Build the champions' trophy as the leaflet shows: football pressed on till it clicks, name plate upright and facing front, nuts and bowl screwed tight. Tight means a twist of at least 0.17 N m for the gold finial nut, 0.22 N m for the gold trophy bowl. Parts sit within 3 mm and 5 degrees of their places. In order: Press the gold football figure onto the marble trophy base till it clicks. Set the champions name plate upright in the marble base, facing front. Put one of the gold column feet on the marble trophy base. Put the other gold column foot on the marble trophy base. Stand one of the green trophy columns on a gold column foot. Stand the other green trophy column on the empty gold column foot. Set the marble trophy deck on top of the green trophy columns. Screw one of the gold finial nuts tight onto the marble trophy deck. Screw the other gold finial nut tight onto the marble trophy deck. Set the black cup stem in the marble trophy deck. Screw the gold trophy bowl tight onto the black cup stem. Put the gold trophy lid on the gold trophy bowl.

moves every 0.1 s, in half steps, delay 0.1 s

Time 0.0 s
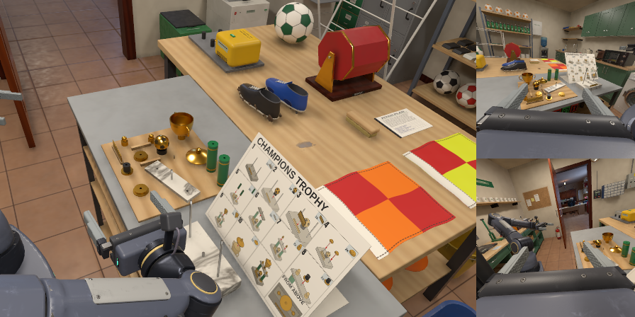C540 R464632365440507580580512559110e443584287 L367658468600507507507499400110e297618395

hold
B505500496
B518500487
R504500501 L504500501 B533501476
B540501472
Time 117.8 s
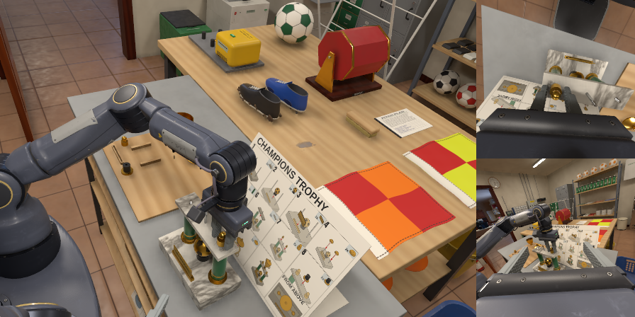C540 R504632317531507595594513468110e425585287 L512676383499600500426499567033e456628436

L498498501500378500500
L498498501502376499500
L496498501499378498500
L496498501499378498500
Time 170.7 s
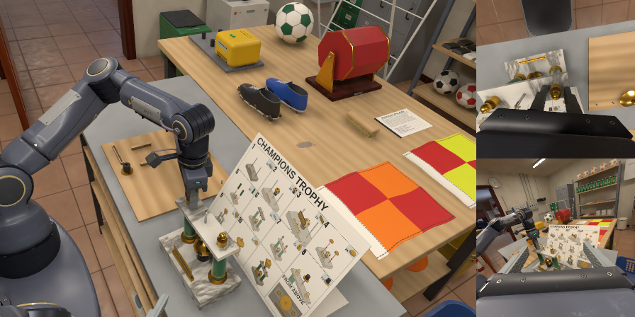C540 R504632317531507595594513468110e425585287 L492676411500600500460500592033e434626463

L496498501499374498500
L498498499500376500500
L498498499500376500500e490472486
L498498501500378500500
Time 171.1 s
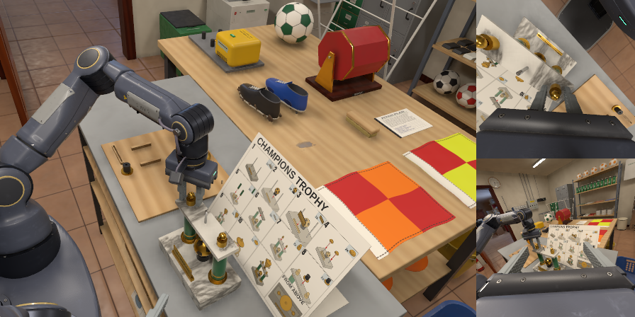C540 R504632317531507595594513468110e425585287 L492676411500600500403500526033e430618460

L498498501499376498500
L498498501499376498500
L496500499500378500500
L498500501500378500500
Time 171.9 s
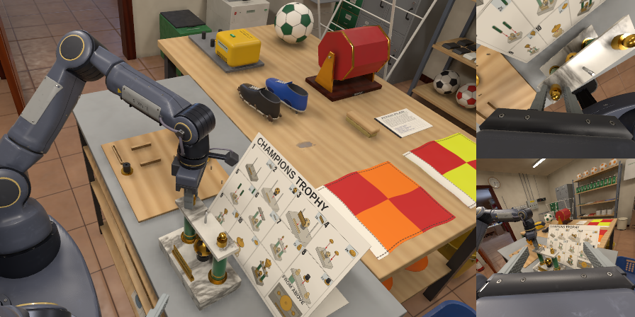C540 R504632317531507595594513468110e425585287 L492677411499600500494500400033e426606451

L496498501500376500500
L498498501500376500500
L498498501500378500500
L498498499500376500500
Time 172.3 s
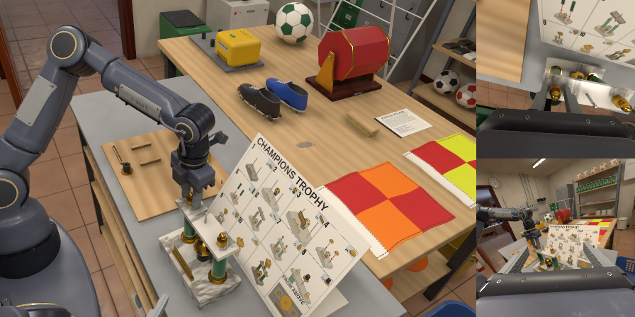C540 R504632317531507595594513468110e425585287 L492676411499600500573500432033e424601446

L498498499500378500500
L496498501500376500467
L496498501500378500500
L496498501500384500500
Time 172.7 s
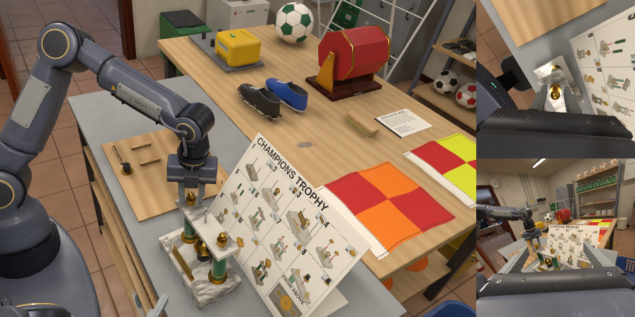C540 R504632317531507595594513468110e425585287 L492676411500600499599500514033e422596440

L498498499500424500500
L498500501500470500500
hold
hold
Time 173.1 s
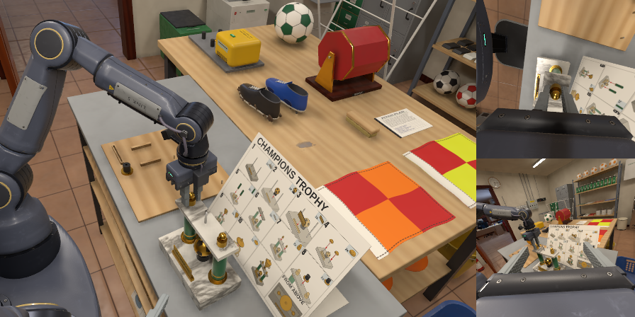C540 R504632317531507595594513468110e425585287 L492676411500600499576501565023e421594437

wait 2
L498500501500550500500
L498500501500600500500
L498500501500622500500
L498500501500624500500
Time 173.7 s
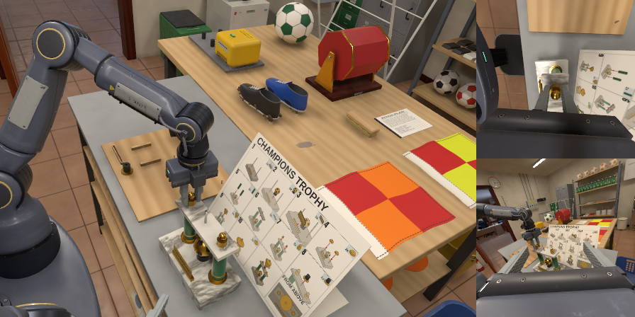C540 R504632317531507595594513468110e425585287 L492676411500600499593501536023e422595439

L498500501500626500500e511524532
L498500501500622500500
L498500501500624500500
L498500501500624500500
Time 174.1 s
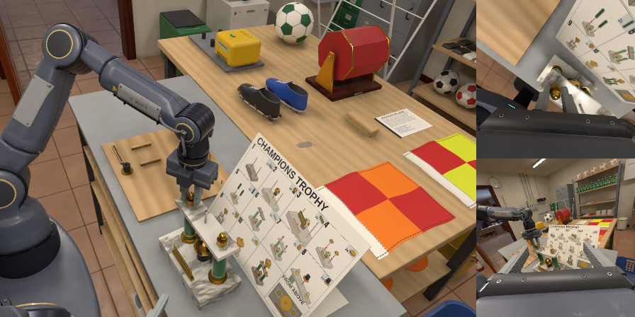C540 R504632317531507595594513468110e425585287 L492676411499600500587501450023e424600445

L498500501500622500500
L498500501500624500500
L498500501500622500500
L498500501500624500500
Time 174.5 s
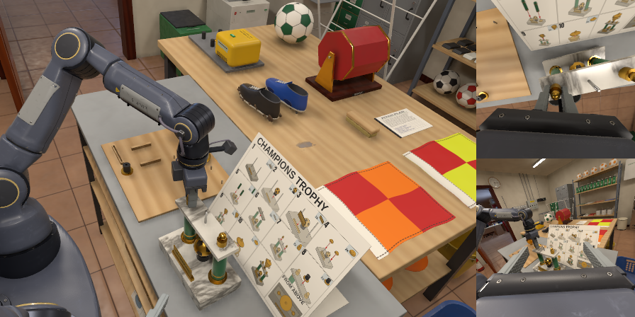C540 R504632317531507595594513468110e425585287 L492676411499600501516501401023e425604450

L498500501500624500500e512534528
L498500501500626500500
L498500501500622500500
L498500499500624500500
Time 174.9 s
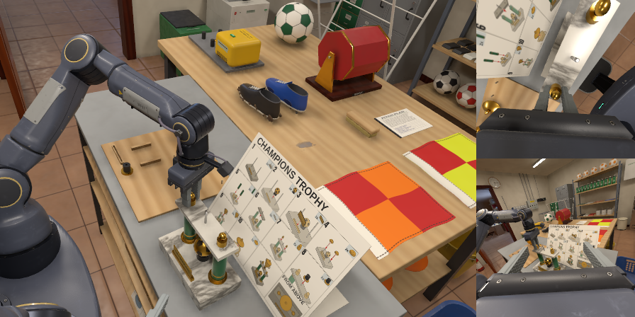C540 R504632317531507595594513468110e425585287 L492676411500600501433501425023e427611455

L498500499500626500500
L498500499500622500500
L498500499498622501500
L498500499500624500500e518542520
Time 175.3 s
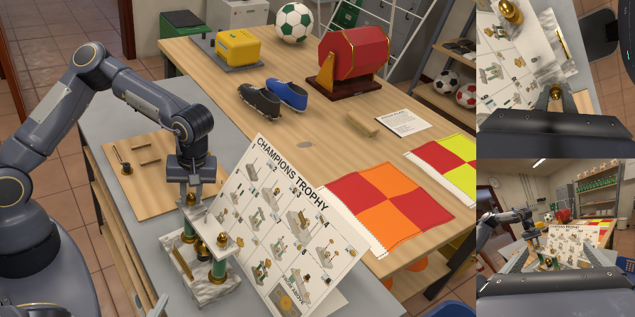C540 R504632317531507595594513468110e425585287 L492676411501600501400501505023e430617459

L498500499500624500500
L498500499500624500500
L498502499500622500500
L498502499500622500510
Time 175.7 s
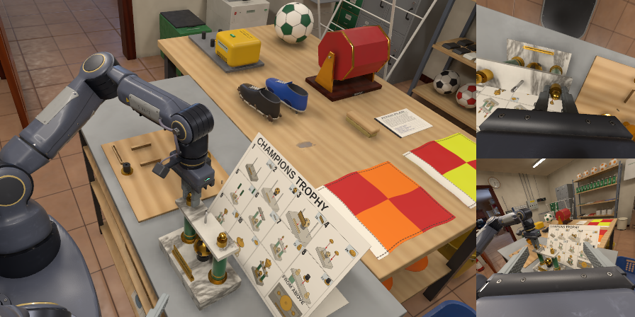C540 R504632317531507595594513468110e426585287 L492676411501600500442501581023e433625463

L498502499501622502500
L498502499501614502500e516536506
L498500499500574500500
hold
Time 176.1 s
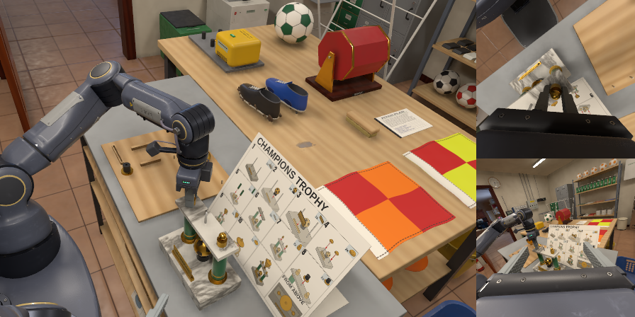C540 R504632317531507595594513468110e425585287 L492676411500600500523500597023e435631464

hold
L498500501500500500500
L498500501
hold
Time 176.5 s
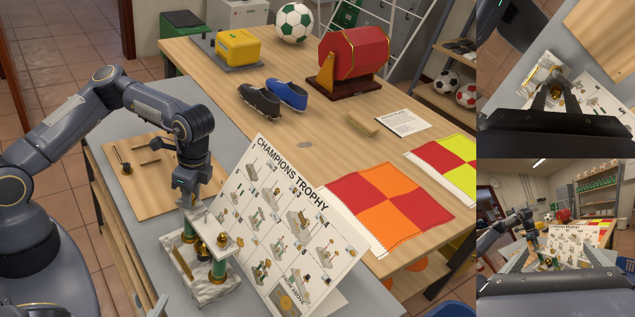C540 R504632317531507595594513468110e425585287 L492677411500600499536500593033e436633464

hold
L498498501500450500500
L498498501500402500500
L496496501500380500500
L496498499500376500500e488470493
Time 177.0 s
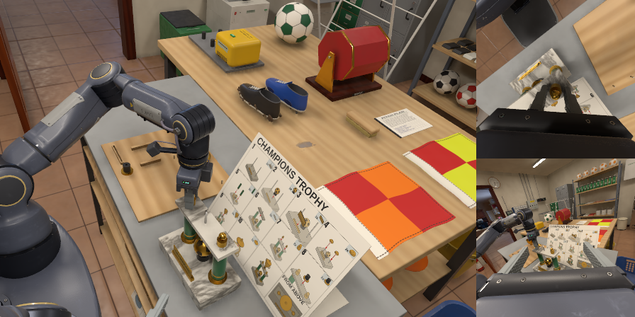C540 R504632317531507595594513468110e425585287 L492677411500600500503500600033e435630464

L498498501500374500500
L498498501500374500500
L498498501499378498500
L496498499499376498500
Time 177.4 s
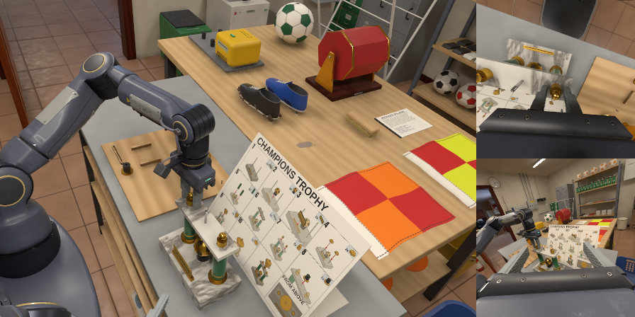C540 R504632317531507595594513468110e426585287 L492677412500600500424500565033e432623462

L496498501500378500500e488470485
L496498501500378500500
L498500501500378500500
L498498499500376500500
